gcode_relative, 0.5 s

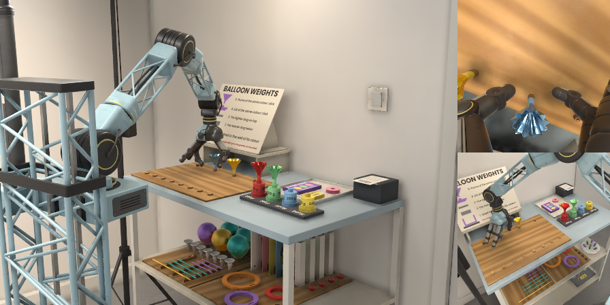R 839 154 48, -1 0 -100, -17 99 0, 63, tips 0 -44 169, 30 125 157, 0 42 171, -30 125 157. Camera -1037 -1296 584, 79 57 -20, 58 -81 -1

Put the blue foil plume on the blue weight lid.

G91 G1 X9.6 Y1.3 Z-11.3 A0.0 B0.0 C-0.5 S52.0
M100 (thumb) 0.0 5.2 -7.1
M100 (middle) 0.0 -6.3 -9.0
